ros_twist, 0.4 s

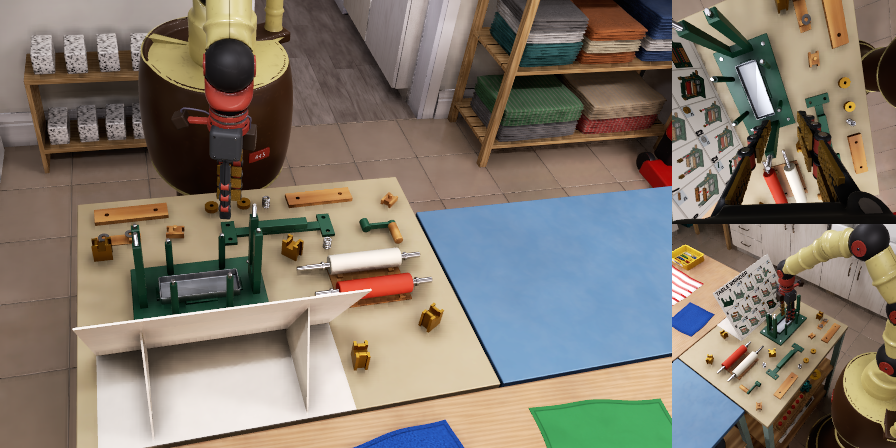R 496 -277 182, 0 -1 -100, -78 63 -1, 42. Base. Camera 1307 -782 1017, -53 51 -68, 62 78 11

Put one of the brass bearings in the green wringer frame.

twist: {linear: {x: 0.016, y: 0.221, z: -0.063}, angular: {x: 0.00, y: 0.00, z: -0.66}}
gripper: {position: 0.042}
cmd_vel: {linear: {x: 0.000, y: 0.000}, angular: {z: 0.000}}
